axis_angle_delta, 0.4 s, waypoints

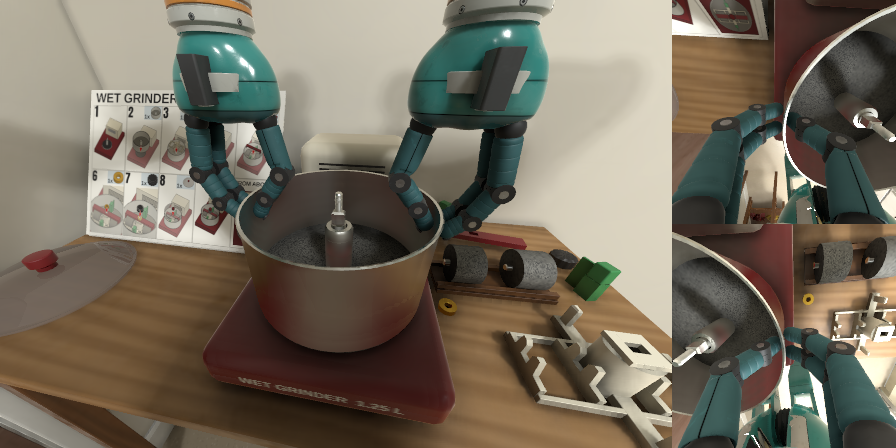R 388 -114 161, 0 0 -100, -21 -98 0, 1, tips 0 -11 145, 12 8 145, -12 8 146. L 427 81 161, -1 1 -100, -21 -98 -1, 2, tips 0 10 146, 12 -9 146, -12 -9 146. Base. Head -2 32. Camera 197 -4 276, 85 -4 -53, -4 -100 0

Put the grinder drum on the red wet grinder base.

right position: -1.3 -2.9 4.5; rotation: 0.00 -0.02 -1.00 13.8; gripper: 3.2; thumb: 0.0 -1.8 0.0; index: 0.0 2.0 0.1; middle: 0.0 1.9 0.1
left position: 0.2 3.4 6.9; rotation: -0.59 0.19 0.79 0.3; gripper: 2.3; thumb: 0.0 1.1 0.0; index: 0.0 -1.0 0.1; middle: 0.0 -1.0 0.1
base: 0.0 0.0 0.0
head: -0.4 -0.4
